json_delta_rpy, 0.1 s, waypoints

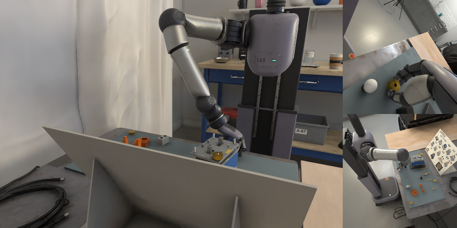R 319 -61 755, 0 0 -100, -20 98 0, 18, tips 13 25 104, 20 56 105, 5 55 105, -8 34 49. Base. Camera 1099 101 1146, -85 -43 -31, -45 89 0

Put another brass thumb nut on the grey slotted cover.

{"arm": {"position": {"x": 0.7, "y": 0.6, "z": 8.0}, "rotation": {"roll": 0.3, "pitch": 0.3, "yaw": 0.0}, "grip": 0.04, "thumb": {"thumb_x": 0.2, "thumb_y": 10.6, "thumb_z": -3.0}, "index": {"index_x": -0.8, "index_y": -6.1, "index_z": -1.4}, "middle": {"middle_x": -0.1, "middle_y": -4.8, "middle_z": -1.9}, "ring": {"ring_x": 0.0, "ring_y": 0.8, "ring_z": -1.1}}, "base": {"forward": 0.0, "left": 0.1, "turn_left": 0.1}}
